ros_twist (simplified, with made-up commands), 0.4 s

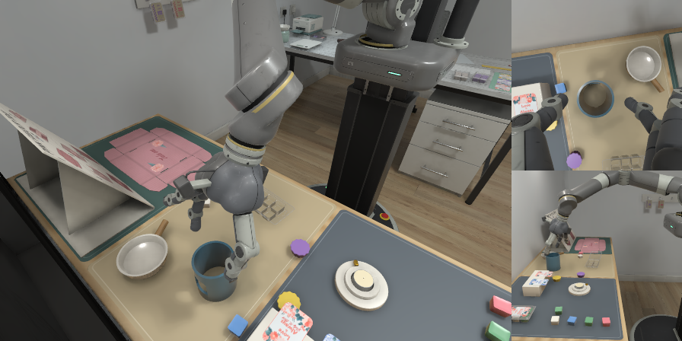R 782 44 128, 36 -10 -93, -19 -98 3, 99, tips 0 -62 176, 30 123 159, 0 60 178, -30 123 159. Base. Camera 954 297 535, -58 -51 -63, -66 75 0

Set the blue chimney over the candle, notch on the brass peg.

twist: {linear: {x: 0.000, y: -0.001, z: -0.016}, angular: {x: 0.00, y: 0.00, z: 0.02}}
gripper: {position: 0.100}
thumb: {thumb_x: 0.000, thumb_y: 0.000, thumb_z: 0.000}
index: {index_x: 0.000, index_y: 0.000, index_z: 0.000}
middle: {middle_x: 0.000, middle_y: 0.000, middle_z: 0.000}
ring: {ring_x: 0.000, ring_y: 0.000, ring_z: 0.000}
cmd_vel: {linear: {x: 0.000, y: 0.000}, angular: {z: 0.000}}
